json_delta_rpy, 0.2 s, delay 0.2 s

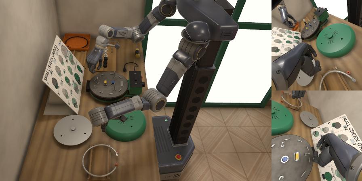R 516 -39 163, 0 -1 -100, 69 73 -1, 7, tips 18 31 107, 18 63 108, 6 43 74, -10 40 66, -21 39 60. L 497 339 120, 0 1 -100, 16 99 1, 7, tips 17 -31 107, 18 -63 108, 6 -43 74, -10 -40 66, -22 -39 60. Base. Camera 548 1085 1092, -18 -70 -69, -98 17 8

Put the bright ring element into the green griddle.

{"right": {"position": {"x": -8.5, "y": 48.6, "z": 0.3}, "rotation": {"roll": 0.0, "pitch": 0.1, "yaw": 9.6}}}
